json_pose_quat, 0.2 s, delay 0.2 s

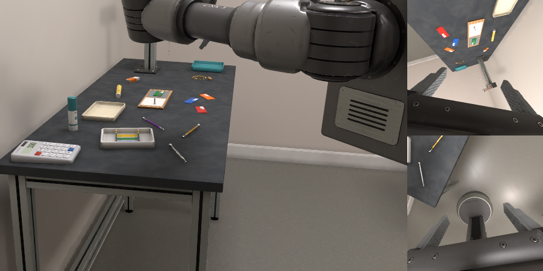R 444 -109 1110, 0 0 -100, 0 -100 0, 110. L 742 4 1080, 76 -37 -54, 64 57 51, 110. Camera -359 882 1288, 71 -62 -34, -64 -76 5
{"right": {"position": [0.444, -0.109, 1.110], "rotation": [0.000, 1.000, 0.000, 0.000], "gripper": 0.110}, "left": {"position": [0.742, 0.004, 1.080], "rotation": [0.479, 0.461, 0.746, 0.049], "gripper": 0.110}}

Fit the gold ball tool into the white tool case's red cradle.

{"right": {"position": [0.444, -0.108, 1.110]}, "left": {"position": [0.770, -0.021, 1.029], "rotation": [0.469, 0.393, 0.776, 0.153]}}
